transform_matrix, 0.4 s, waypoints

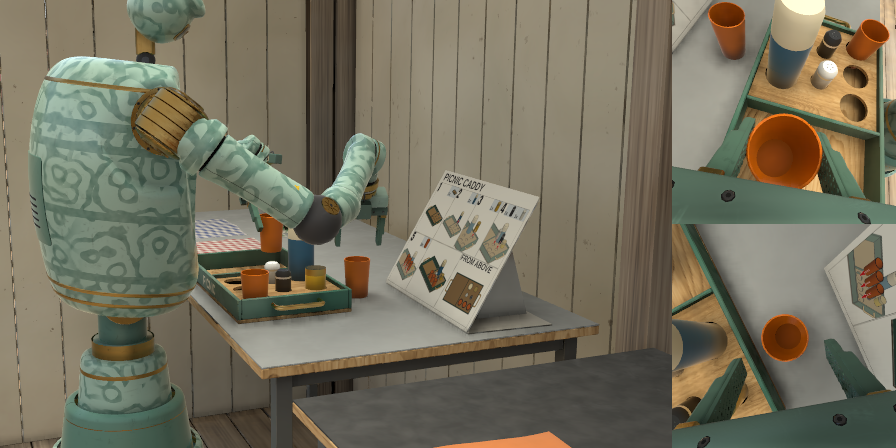R 518 -8 135, 8 34 -94, 97 -24 0, 80. L 389 201 139, 5 -68 -74, -100 -7 1, 58. Base. Camera -281 -1869 556, 37 91 -19, 93 -37 0
right matrix: 0.225 0.971 0.085 0.518 0.910 -0.240 0.337 -0.008 0.347 0.001 -0.938 0.135; gripper: 0.080
left matrix: 0.058 -0.997 0.045 0.389 -0.733 -0.073 -0.676 0.201 0.678 0.006 -0.735 0.139; gripper: 0.058
base: 0.000 0.000 0.000

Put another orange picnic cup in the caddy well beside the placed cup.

right matrix: 0.225 0.971 0.085 0.518 0.910 -0.241 0.337 -0.008 0.347 0.001 -0.938 0.135
left matrix: -0.164 -0.973 -0.165 0.279 -0.717 0.232 -0.658 0.095 0.678 0.011 -0.735 0.132; gripper: 0.056
